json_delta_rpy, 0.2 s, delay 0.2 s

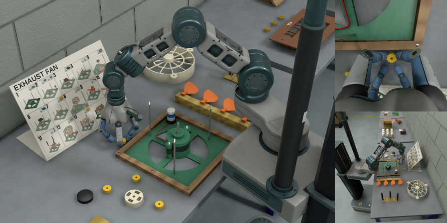R 518 305 819, 0 0 -100, 56 83 0, 33, tips 0 -26 158, 29 0 158, 0 26 157, -26 0 158. Base. Camera -609 1089 2024, 58 -52 -63, -67 -74 0

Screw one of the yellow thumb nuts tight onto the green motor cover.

{"arm": {"grip": 0.17, "middle": {"middle_x": 0.0, "middle_y": -3.2, "middle_z": 0.0}, "ring": {"ring_x": 2.9, "ring_y": 0.0, "ring_z": 0.0}}}
